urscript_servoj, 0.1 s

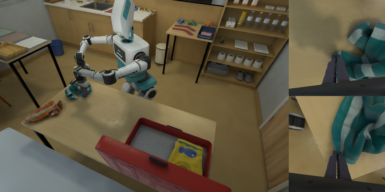R joints 78 48 -85 109 78 -86 -33, 447 -200 16, 7 1 -100, 99 7 7, 4. L joints 90 10 -101 75 93 -76 -82, 508 2 16, 3 -5 -100, 53 -84 6, 5. Torso joints 263. Base. Camera 646 1109 968, -42 -60 -69, -84 55 3
servoj([1.3642, 0.8319, -1.4904, 1.9110, 1.3578, -1.5056, -0.5678]) # right
rq_move(247) # right
servoj([1.5789, 0.1711, -1.7614, 1.3170, 1.6211, -1.3326, -1.4350]) # left
rq_move(246) # left
set_torso([0.263])
set_base([0.000, 0.000, 0.0000])

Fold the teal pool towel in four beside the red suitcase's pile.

servoj([1.3726, 0.8375, -1.4788, 1.9151, 1.3652, -1.5134, -0.5451]) # right
rq_move(251) # right
servoj([1.5883, 0.1750, -1.7553, 1.3204, 1.6234, -1.3425, -1.3660]) # left
rq_move(255) # left
